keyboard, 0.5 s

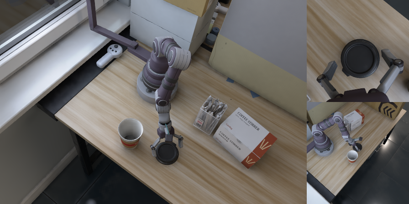R 142 941 390, 19 86 -47, -93 0 -37, 92. Camera 965, 8 84 54, 100 -9 0

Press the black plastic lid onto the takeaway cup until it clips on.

> f3 i1 x32
